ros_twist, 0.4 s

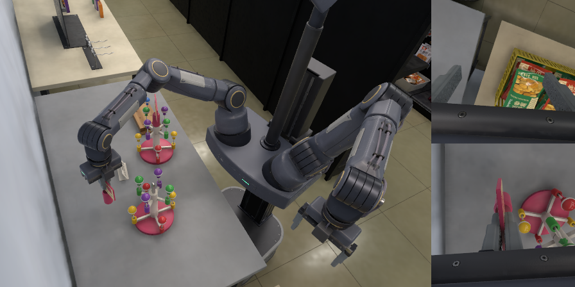R 634 -171 210, 0 0 -100, -100 -4 0, 4. L 380 403 394, 0 0 -100, 0 100 0, 110. Base. Camera 857 428 1068, -54 -44 -72, -73 67 13

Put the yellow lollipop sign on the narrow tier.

right_twist: {linear: {x: -0.082, y: 0.061, z: 0.190}, angular: {x: 0.00, y: 0.00, z: -0.18}}
right_gripper: {position: 0.000}
left_twist: {linear: {x: 0.000, y: 0.000, z: 0.000}, angular: {x: 0.00, y: 0.00, z: 0.00}}
left_gripper: {position: 0.110}
cmd_vel: {linear: {x: 0.000, y: 0.000}, angular: {z: 0.000}}
